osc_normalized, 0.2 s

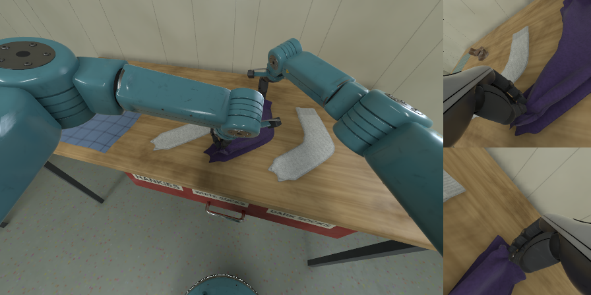R 785 -162 844, 0 0 -100, 100 -7 0, 0, tips 15 46 122, 21 55 125, 4 54 124. L 529 -2 843, 0 0 -100, -89 -45 1, 0, tips 16 -45 122, 22 -57 126, 4 -51 123. Base. Head 0 50. Camera 211 0 1211, 64 0 -77, 0 -100 0

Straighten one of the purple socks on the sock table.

[0.004, 0.026, -0.058, 0.000, 0.000, 0.000, 1.00, 0.000, 0.000, 0.000, 0.000, 0.000, 0.000, 0.000, 0.000, 0.000, 0.012, 0.024, -0.057, 0.000, 0.000, 0.000, 1.00, 0.000, 0.000, 0.000, 0.000, 0.000, 0.000, 0.000, 0.000, 0.000, 0.000, 0.000, 0.000, 0.000, 0.000]
